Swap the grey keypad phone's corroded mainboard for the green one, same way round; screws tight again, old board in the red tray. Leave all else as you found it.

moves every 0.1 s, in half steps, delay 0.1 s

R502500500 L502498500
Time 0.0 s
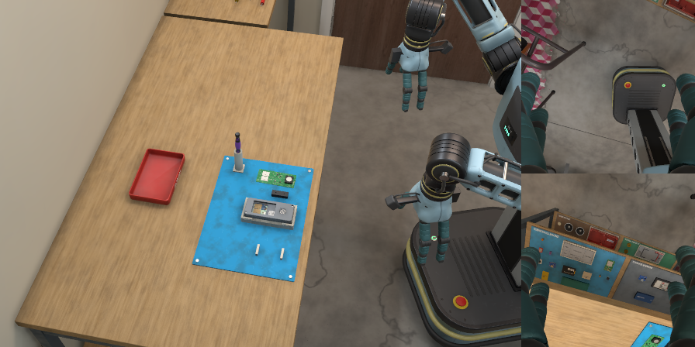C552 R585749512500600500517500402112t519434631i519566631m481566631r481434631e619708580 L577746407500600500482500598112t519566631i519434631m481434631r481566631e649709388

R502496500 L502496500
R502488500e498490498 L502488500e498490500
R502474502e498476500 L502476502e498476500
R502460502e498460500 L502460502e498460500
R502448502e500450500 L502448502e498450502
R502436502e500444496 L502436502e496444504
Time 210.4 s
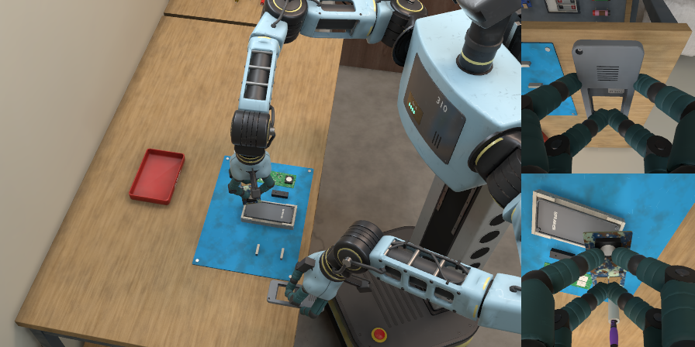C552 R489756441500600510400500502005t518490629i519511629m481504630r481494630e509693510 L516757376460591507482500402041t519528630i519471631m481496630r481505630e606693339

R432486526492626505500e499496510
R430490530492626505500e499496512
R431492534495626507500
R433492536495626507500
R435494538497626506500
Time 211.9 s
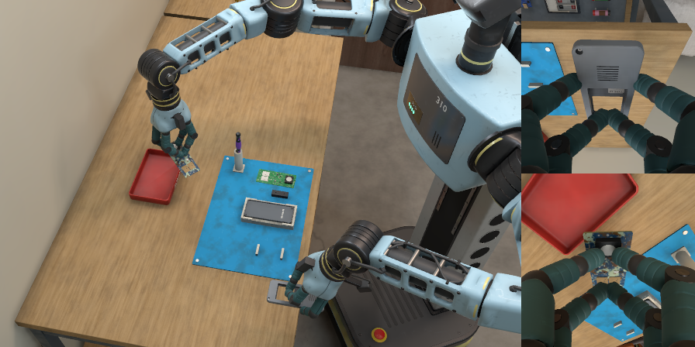C552 R447755470507599486589501546005t518490629i519511629m481504630r481494630e508698520 L516757377460591507482500402041t519528630i519471631m481496630r481505630e606693339

R446508571486604497500
R459506556488582499500e503500532
R471504539492558501500
R486502521496534502500
R495500510t501517491i500473483m500469477r500531478
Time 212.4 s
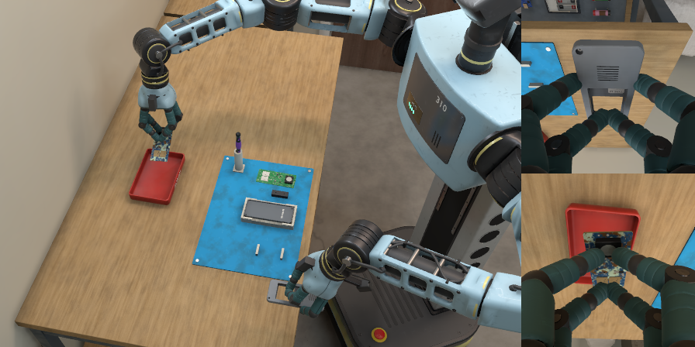C552 R437757481497597476599500486005t518490629i519511629m481504630r481494630e509698527 L516756377460591507482500402041t519528630i519471631m481496630r481505630e606693339

Rt500512495i500480490m500476485r500523486
Rt500506498i500488495m500484491r500516492
hold
hold
hold
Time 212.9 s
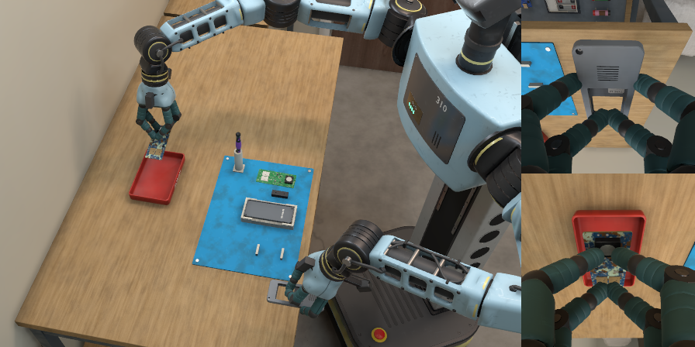C552 R436757482495597476598501482005t518489629i519510629m481504631r481494631e509698528 L516757377460591507482500402041t519528630i519471631m481496630r481505630e606693339

R504498502
R506498499
hold
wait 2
R501522484490500501500
R497546464482500502500
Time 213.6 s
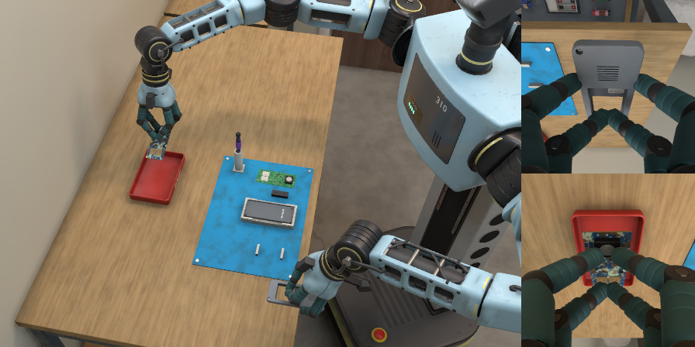C552 R437757482495597476598501482005t518489629i519510629m481504631r481494631e509698528 L516757377460591507482500402041t519528630i519471631m481496630r481505630e606693339

R491572449474500504500
R491582445472500504500t500508496i500487493m500481489r500518489
R494582456478502504500t500511495i500483491m500478486r500522487
R498574474486502503500t500513493i500480489m500475483r500525484
R501556490t500516492i500477486m500472480r500528481
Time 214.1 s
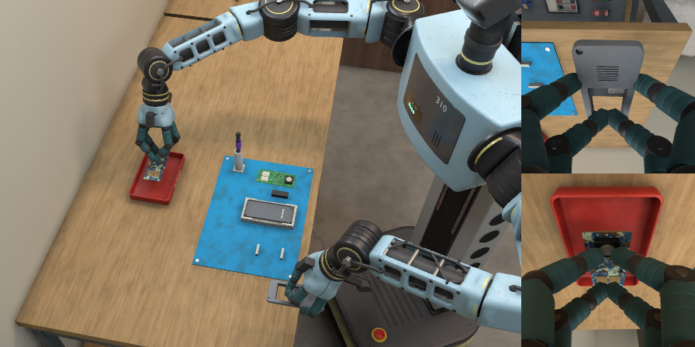C552 R435771472494592461598499482005t518489629i519510629m481504630r481494630e508708524 L516757377460591507482500402041t519528630i519471631m481496630r481505630e606693339

R502540498t500517491i500475485m500471479r500529480
Rt500511494i500482490m500480486r500520487
Rt500500499i500497499m500499497r500502497
Rt500493502i500507502m500513501r500488501
Rt500492502i500510502m500514501r500487501
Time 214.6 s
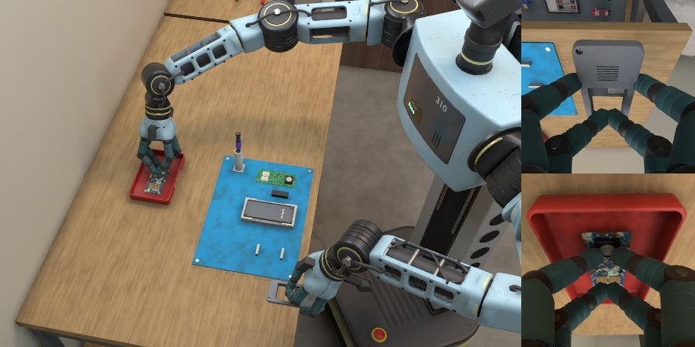C552 R435777471493591460598499481006t518488629i519510629m481506630r481493629e508711522 L516757377460591507482500402041t519528630i519471631m481496630r481505630e606693339

Rt500492502
Rt500497501i500505501
hold
hold
hold
R506474501502496500500t500498500i500502500m500502500r500498500
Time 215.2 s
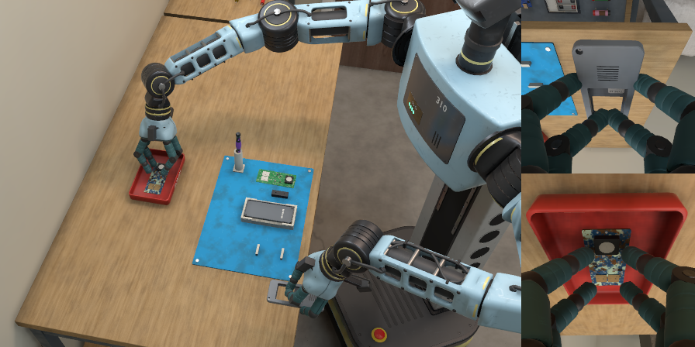C552 R435777471493591460598500481022t518481631i519519631m481519631r481481631e508711522 L516757377460591507482500402041t519528630i519471631m481496630r481505630e606693339

R510446499504488500500
R527418492514464501500
R546408480526436500500
R563418464530406503500
R572438451531386505500
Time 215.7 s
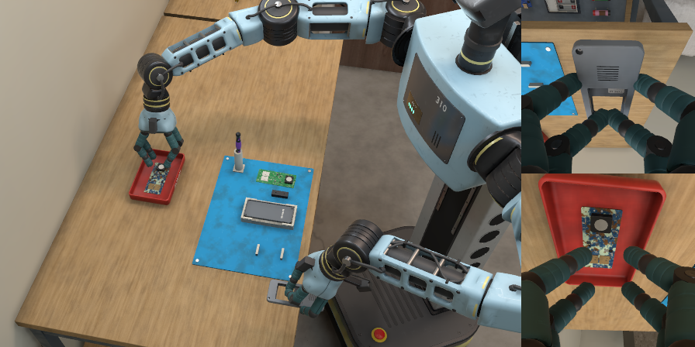C552 R439766470500594467600501503026t518479631i519521631m481521631r481479631e508703520 L516756377460591507482500402041t519528630i519471631m481496630r481505630e606693339

R579458443525374508500
R583470438523370510500
R585474438519368514500
R587476440516370517500
R587478444512370521500
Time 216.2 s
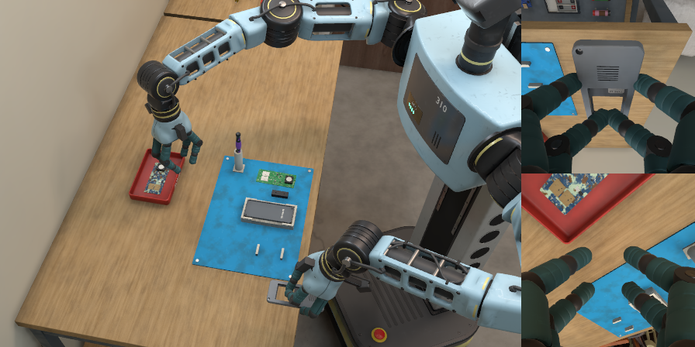C552 R454758458511599490562501578026t518479631i519521631m481521631r481479631e508697512 L516757376460591507482500402041t519528630i519471631m481496630r481505630e606693339

R590482452508370521500e503464514
R589484462504370518500e504468524
R586488474499370510500e502478526
R585494484498368504500e500490526
R582496493498368500500e500496526
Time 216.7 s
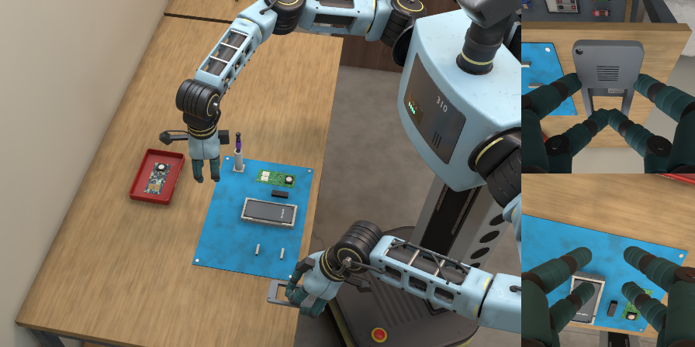C552 R471754450500600501476500597026t518479631i519521631m481521631r481479631e509692517 L516757376460591507482500402041t519528630i519471631m481496630r481505630e606693339

R582500499500368498500e500498524
R581502505502368496500
R581504509502368496500
R579508513502368496500
R578512519504368498500
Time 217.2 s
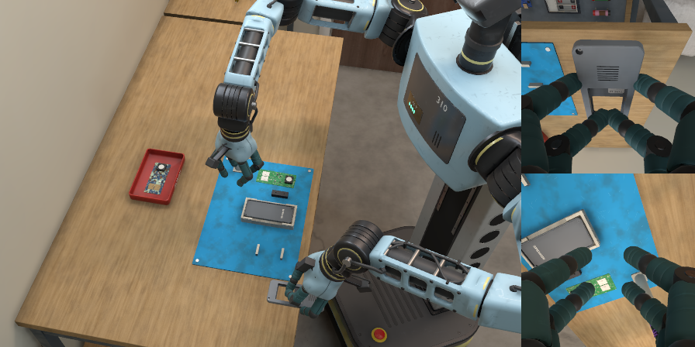C552 R487755450500600502408499539026t518479631i519521631m481521631r481479631e509691523 L516757376460591507482500402041t519528630i519471631m481496630r481505630e606692339

R577516525504370498500
R575524531508372499500e502504526
R574528538510374501500
R570536546510376503500
R569540552510376505500
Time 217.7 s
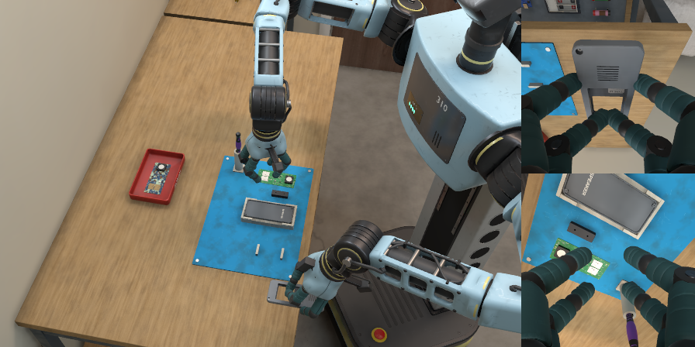C552 R502759455496600505412499452026t518479631i519521631m481521631r481479631e510692529 L516757376460591507482500402041t519528630i519471631m481496630r481505630e606692339

R563540553509382507500
R557538551509392507500
R546530540507414505500
R535522529504438504500e506502526
R522512518502464502500e505498512
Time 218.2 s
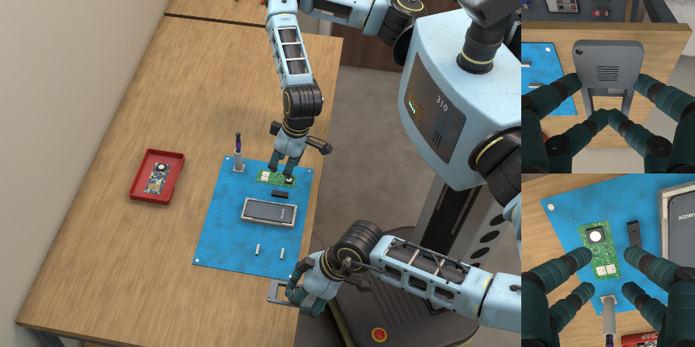C552 R513767465486599504469500405026t518479631i519521631m481521631r481479631e511695537 L516756377460591507482500402041t519528630i519471631m481496630r481505630e606692339

hold
hold
hold
hold
hold
hold
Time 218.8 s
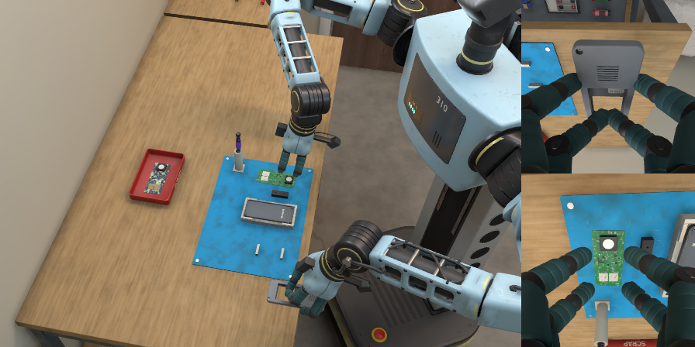C552 R515768466486599503479500402026t518479631i519521631m481521631r481479631e512694538 L516757377460591507482500402041t519528630i519471631m481496630r481505630e606693339

R500500502
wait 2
R488522505t500503499i500496499m500497499r500503499
R478542506t500507498i500490497m500490497r500509497
R474556506t500503499i500496499m500496499r500503499
R478552506t500499501i500502501m500502501r500499501
R486544505r500496502
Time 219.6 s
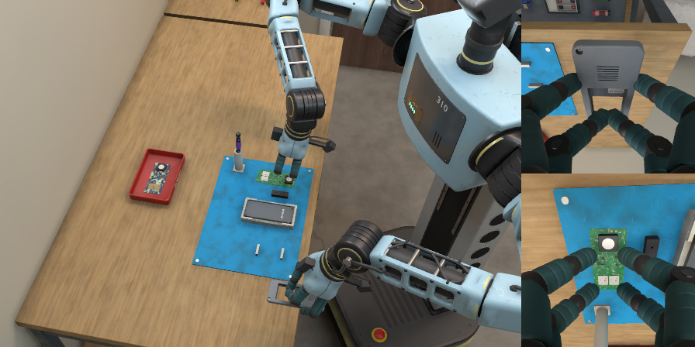C552 R512774467486599503479500402016t518483630i519515630m481515629r481484629e511698538 L516757377460591507482500402041t519528630i519471631m481496630r481505630e606693339

R494536505
R500524502
R502512502
hold
Rt500506500i500495500m500495500r500505500
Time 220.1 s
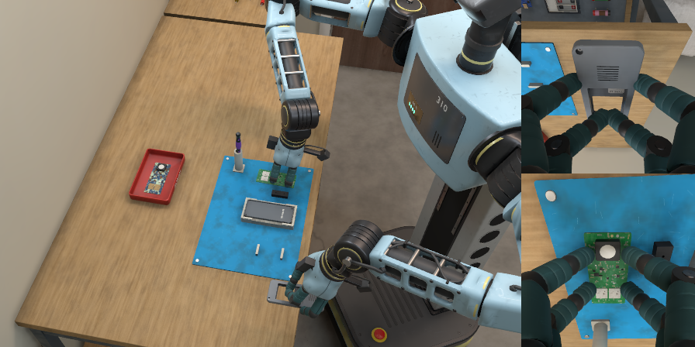C552 R510780467486599503479500402022t518481631i519519631m481519631r481481631e511700537 L516757377460591507482500402041t519528630i519471631m481496630r481505630e606693339

hold
Rt500506500i500495500m500495500r500505500
Rt500500499i500499500m500495500r500505500
Ri500500499m500495500r500505500
Rm500495500r500505500
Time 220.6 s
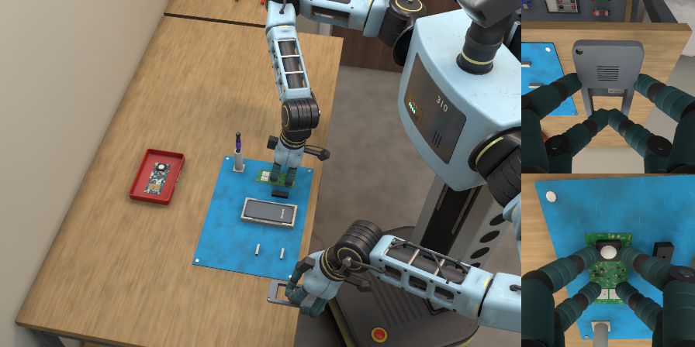C552 R510780467486599503479500402017t518484631i519517632m481513631r481487631e511700537 L516757377460591507482500402041t519528630i519471631m481496630r481505630e606693339

Rm500495500r500505500
Rm500495500r500505500
Rm500495500r500505500 Lt500476493i499541479
Rt500504499i500494498m500494497r500506497
Rt500505498i500492497m500493496r500507496
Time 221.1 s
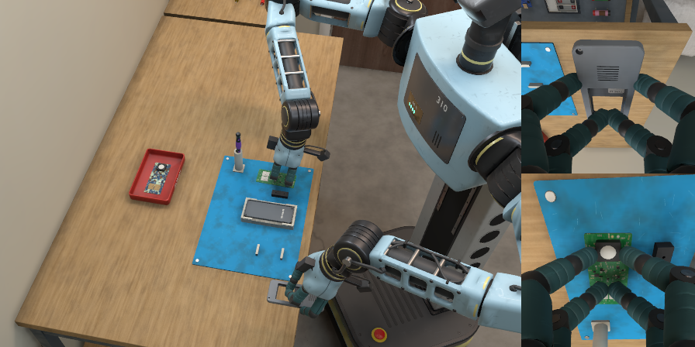C552 R510780467486599503479500402017t518484631i519517631m481507631r481493631e511700537 L516757377460591507482500402041t519529630i519472630m481496630r481505630e606693339

Rt500506498i500491497m500493496r500507496 Lt500474492i499540480
Ri500494499
Ri500495499m500492497r500508497
Rt500502500i500495499m500491496r500509496
Rt500503499i500494498m500490495r500510495
Rt500504498i500493497m500489494r500512494
Rt500505498i500491496m500487494r500513494
Rt500506498i500490496m500486493r500514493
R500500502i500489495m500485492r500515492
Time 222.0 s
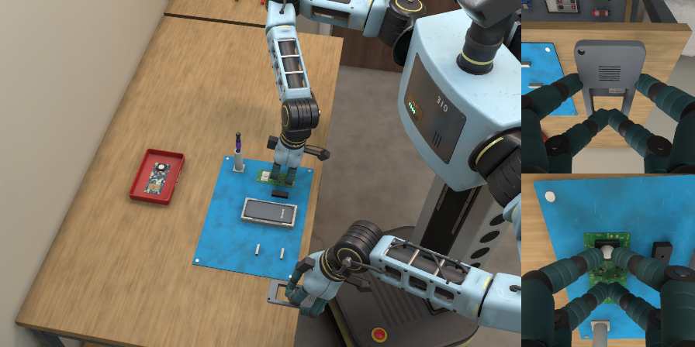C552 R510780467486599503479500402005t518489629i519510629m481505630r481495630e511700537 L516757376460591507482500402041t519529630i519472630m481496630r481505630e606693339

R500498502t500507497i500488495m500484492r500516492
R500494502t500508497i500487494m500483491r500517491
R500488502t500509496i500485493m500482490r500518490
R502482502t500510496i500484492m500481489r500519489
R502478502t500511495i500483491m500480488r500520488 Li499539481
R502472502i500482490m500479487r500521487
R502466500t500512495i500481490m500478487r500522487
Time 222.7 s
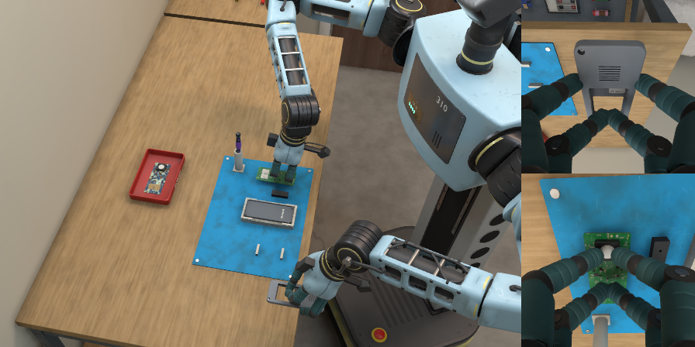C552 R510776467486599503479500402005t518489629i519510629m481505630r481495630e511698538 L516757377460591507482500402041t519529630i519472630m481496630r481505630e606693339

R500462500t500513494i500480489m500477486r500523486
R500462502t500511495i500482491m500479488r500521488
R500468502t500507497i500488494m500485492r500515492
R502480502
hold
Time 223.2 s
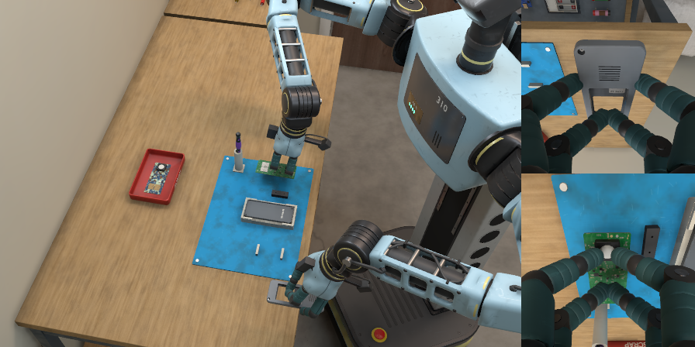C552 R510770467486599503479500402005t518489629i519510629m481505630r481495630e512696539 L516757377460591507482500402041t519529630i519472630m481496630r481505630e606693339

hold
hold
R498496480
R494494456500498500500
R489492425498496500500
R487492403498494500500
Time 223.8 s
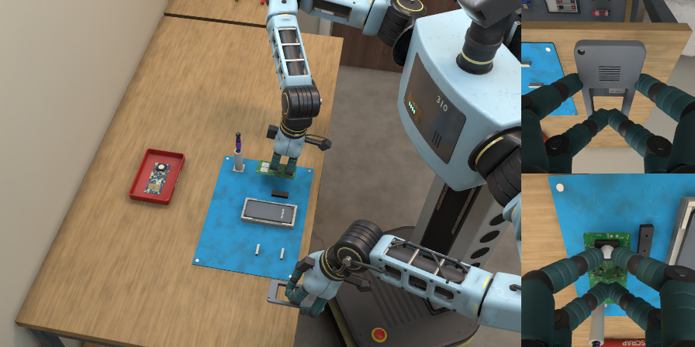C552 R510769463486599503480500402005t518489629i519510629m481505630r481495630e510695534 L516756377460591507482500402041t519529630i519472630m481496630r481505630e606693339

R486500393t501509496i500486493m500483490r500517490e485500395
R487508395t501511495i500482491m500479488r500521488
R490514413t500514493i500479488m500476485r500524485
R492514434t500516492i500476486m500473482r500527482
R496510460t500518490i500473483m500470479r500530479
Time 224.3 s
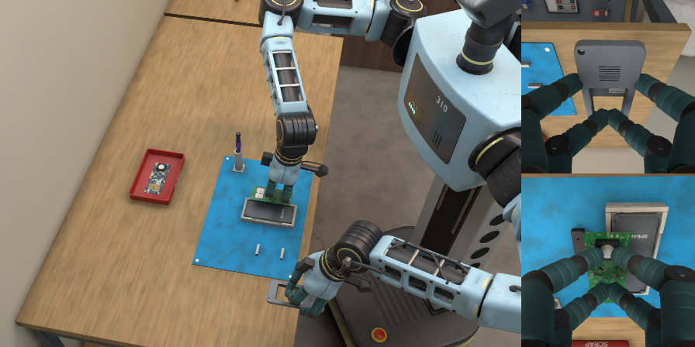C552 R507770443486599503482501402005t518489629i519510629m481505630r481495630e508697515 L516757376460591507482500402041t519529630i519472630m481496630r481505630e606692339

Rt500520488i500470479m500468475r500533475
Rt500518490i500472482m500470478r500530478
Rt500512494i500480489m500478486r500523486
Rt500507497i500488494m500485492r500515492
hold
R500502502
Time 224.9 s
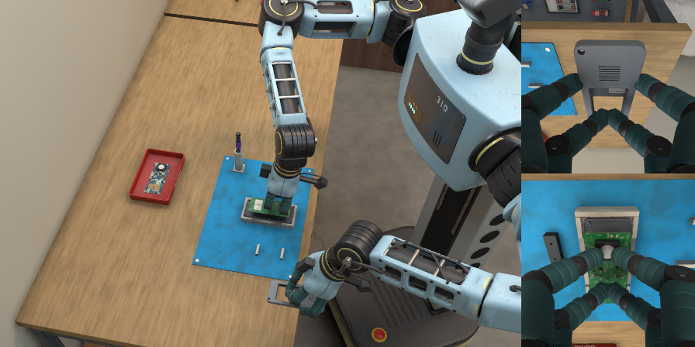C552 R506771440486599502482500402005t518489629i519510629m481505630r481495630e508697512 L516757376460591507482500402041t519529630i519472630m481496630r481505630e606692339

R500506502498500502500
R500510504
R500510504
R500510504
R502510502
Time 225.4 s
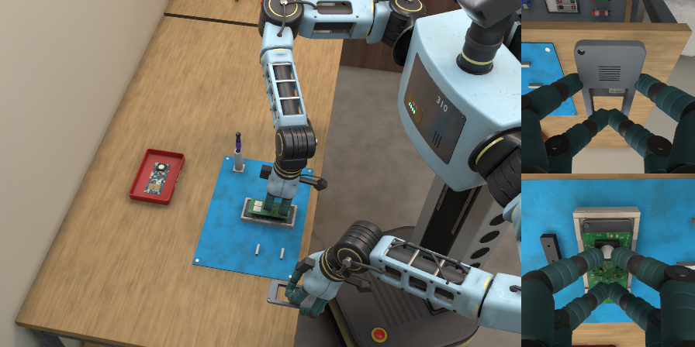C552 R506773440485599502482499402005t518489629i519510629m481505630r481495630e508698513 L516757376460591507482500402041t519529630i519472630m481496630r481505630e606692339

R502510502
R502508502
R500506502
R500504502
hold
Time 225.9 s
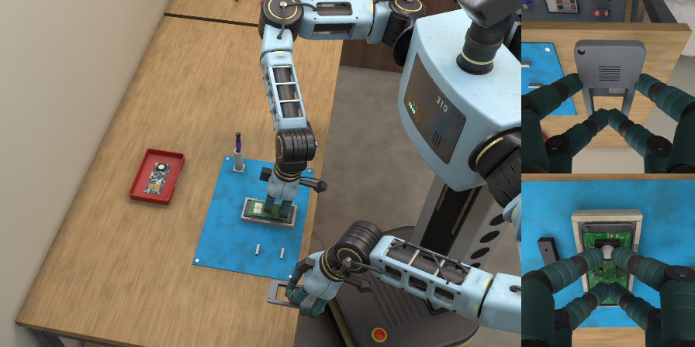C552 R506775440485599502482499402005t518489629i519510629m481505630r481495630e508699512 L516757376460591507482500402041t519529630i519472630m481496630r481505630e606692339

R502502502
Rt500506498i500490495m500487493r500513493
Rt500501499i500497498m500497497r500503497
Rt500495501i500505501m500508500r500492500
Rt500493502i500508502m500512501r500488501
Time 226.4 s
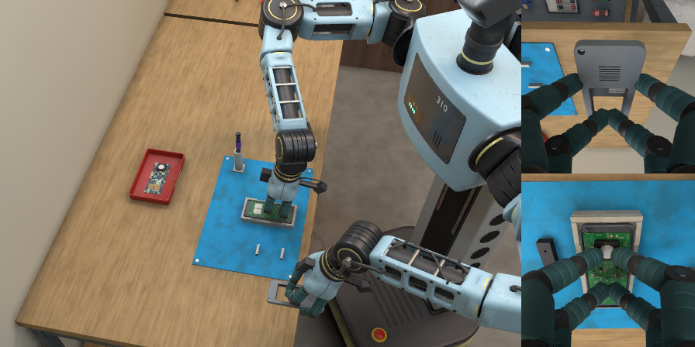C552 R506775440485599502482499402006t518488629i519510629m481507629r481493630e508699512 L516757376460591507482500402041t519529630i519472630m481496630r481505630e606692339

hold
hold
hold
hold
R506476501t500494500i500506500m500507500r500493500
R512452501t500493500i500507500m500508500r500492500 Li499539481
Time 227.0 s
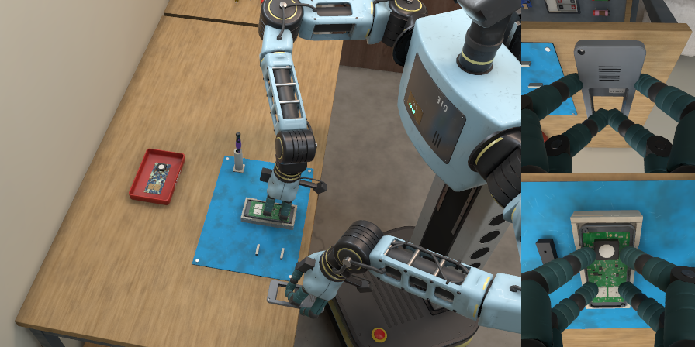C552 R506775440485599502482499402020t518482631i519518631m481518631r481482631e508699512 L516757376460591507482500402041t519529630i519472630m481496630r481505630e606692339

R522434498502500500500 Li499539481
R528436500m500503500r500497500 Li499539481
R524454498i500502500 Li499539481
R514474501 Li499539481
Li499539481
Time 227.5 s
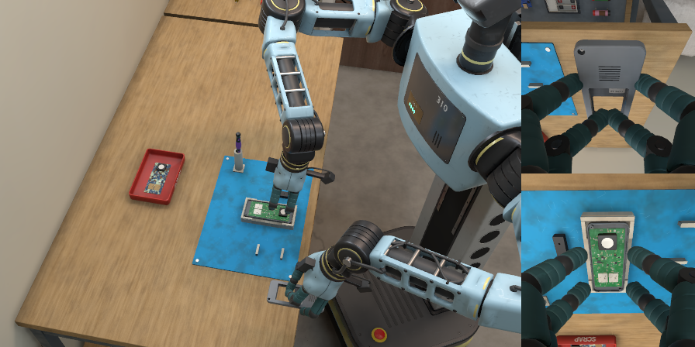C552 R510764439485599502482499402034t518475631i519525631m481525631r481475631e509694512 L517757376460591507482500402041t519529630i519472630m481496630r481505630e606692339

Li499539481
R500500502500498500500 Li499539481
Li499539481
R502500502 Li499539482
Li499539482
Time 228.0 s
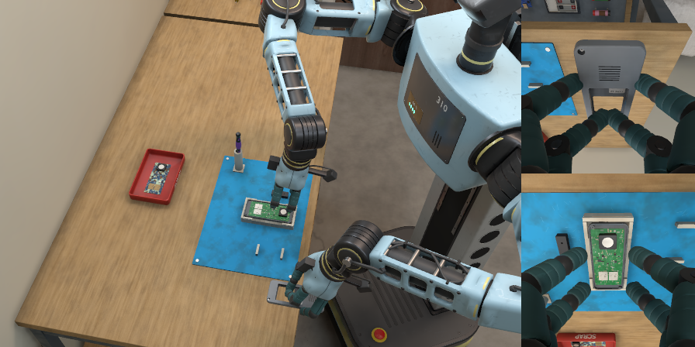C552 R510764439485599502483500401034t518475631i519525631m481525631r481475631e509694512 L516757376460591507482500402041t519529630i519472630m481496630r481505630e606692339

R500484504500504500500 Li499539481
R499458506500508498500 Li499539481
R491438517498530496500 Li499539482
R485432531497564492500 Li499539482
R476432546495598488500 Li499539482
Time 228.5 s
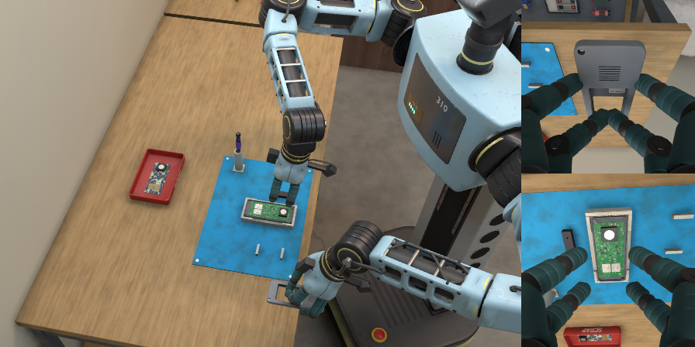C552 R509756441487599503469499405034t518475631i519525631m481525631r481475631e509691515 L516757376460591507482500402041t519529630i519472630m481496630r481505630e606692339

R471434555493618487500e507474552 Li499539481
R465434559491626489500 Li499539481
R463438561489630491500 Li499539482
R460446566489630493500 Li499539482
R456454568490630495500 Li499539482
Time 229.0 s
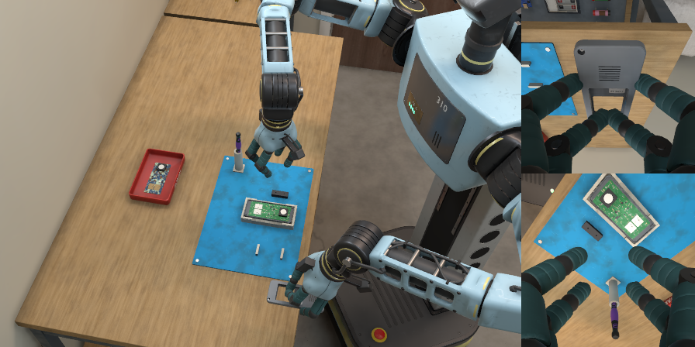C552 R503743452498600503408499461034t518475631i519525631m481525631r481475631e511686527 L516757376460591507482500402041t519529630i519472630m481496630r481505630e606693339

R448464571494630499500e518486567 Li499539482
R442474573496632500500e519488559 Li499539482
R436480576500632500500e519490551 L499502516i499539482
R435486578500632500500e518494547 L495504539i499539482
R431490578502632500500 L486508573i499539482
